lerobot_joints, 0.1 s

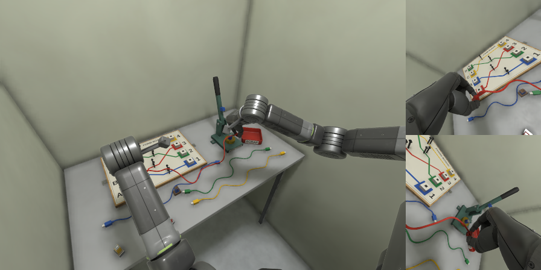R joints 47 19 -42 94 4 -103 35, 544 -193 190, -5 -33 -94, 98 -17 1, 2, tips 15 33 124, 16 58 126, 7 44 66, -10 41 60, -21 41 54. L joints 44 12 -10 78 21 -83 -1, 617 219 190, -1 -3 -100, -98 17 0, 1, tips 15 -36 124, 16 -59 125, 7 -45 63, -11 -43 56, -22 -42 51. Torso joints 347. Base. Camera 194 329 674, 57 -53 -63, -68 -74 1
{"right_j1.pos": 46.7, "right_j2.pos": 18.7, "right_j3.pos": -42.2, "right_j4.pos": 94.2, "right_j5.pos": 3.7, "right_j6.pos": -103.3, "right_j7.pos": 35.5, "right_grip.pos": 2, "right_thumb_x.pos": 15.2, "right_thumb_y.pos": 33.4, "right_thumb_z.pos": 124.0, "right_index_x.pos": 15.8, "right_index_y.pos": 57.5, "right_index_z.pos": 125.7, "right_middle_x.pos": 6.8, "right_middle_y.pos": 44.0, "right_middle_z.pos": 66.4, "right_ring_x.pos": -9.7, "right_ring_y.pos": 40.8, "right_ring_z.pos": 59.6, "right_little_x.pos": -21.4, "right_little_y.pos": 41.0, "right_little_z.pos": 54.1, "left_j1.pos": 44.5, "left_j2.pos": 12.5, "left_j3.pos": -9.5, "left_j4.pos": 77.7, "left_j5.pos": 21.3, "left_j6.pos": -82.9, "left_j7.pos": -1.3, "left_grip.pos": 1, "left_thumb_x.pos": 15.0, "left_thumb_y.pos": -36.5, "left_thumb_z.pos": 124.5, "left_index_x.pos": 15.9, "left_index_y.pos": -59.3, "left_index_z.pos": 125.4, "left_middle_x.pos": 6.7, "left_middle_y.pos": -45.2, "left_middle_z.pos": 62.5, "left_ring_x.pos": -10.6, "left_ring_y.pos": -43.3, "left_ring_z.pos": 55.5, "left_little_x.pos": -22.3, "left_little_y.pos": -42.0, "left_little_z.pos": 51.1, "t1.pos": 346.9, "forward.pos": 0.0, "left.pos": 0.0, "turn_left.pos": 0.0}

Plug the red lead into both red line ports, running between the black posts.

{"right_j1.pos": 46.6, "right_j2.pos": 18.9, "right_j3.pos": -42.1, "right_j4.pos": 94.4, "right_j5.pos": 3.8, "right_j6.pos": -103.3, "right_j7.pos": 35.4, "right_grip.pos": 0, "right_thumb_x.pos": 15.8, "right_thumb_y.pos": 39.1, "right_thumb_z.pos": 122.5, "right_index_x.pos": 16.7, "right_index_y.pos": 51.9, "right_index_z.pos": 124.0, "right_middle_x.pos": 6.7, "right_middle_y.pos": 43.9, "right_middle_z.pos": 66.2, "right_ring_x.pos": -9.7, "right_ring_y.pos": 40.9, "right_ring_z.pos": 59.2, "right_little_x.pos": -21.0, "right_little_y.pos": 41.0, "right_little_z.pos": 54.2, "left_j1.pos": 44.4, "left_j2.pos": 12.4, "left_j3.pos": -9.6, "left_j4.pos": 78.1, "left_j5.pos": 21.3, "left_j6.pos": -83.1, "left_j7.pos": -1.1, "left_grip.pos": 1, "left_thumb_x.pos": 16.0, "left_thumb_y.pos": -48.4, "left_thumb_z.pos": 120.5, "left_index_x.pos": 17.7, "left_index_y.pos": -47.4, "left_index_z.pos": 121.2, "left_middle_x.pos": 6.6, "left_middle_y.pos": -45.2, "left_middle_z.pos": 62.4, "left_ring_x.pos": -10.3, "left_ring_y.pos": -42.7, "left_ring_z.pos": 55.6, "left_little_x.pos": -21.9, "left_little_y.pos": -42.0, "left_little_z.pos": 51.2, "t1.pos": 346.9, "forward.pos": 45.1, "left.pos": 28.3, "turn_left.pos": 0.1}
